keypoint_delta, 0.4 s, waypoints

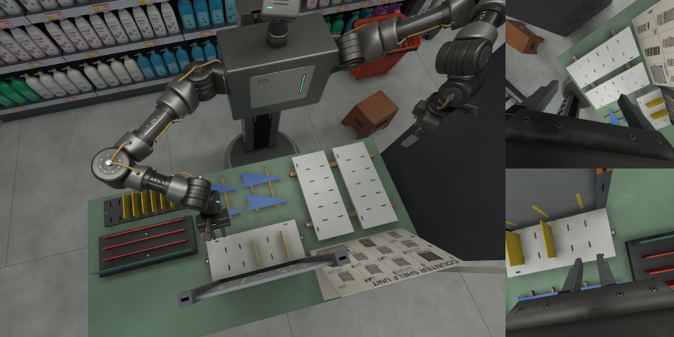R -134 967 109, 9 91 -40, -97 0 -24, 26. L 517 731 418, 0 100 0, -52 0 -85, 110. Base. Camera 1109, -1 93 36, 100 1 0

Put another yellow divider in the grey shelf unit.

R358496544504501505495501503 L500500500500500499500500499 B500500500
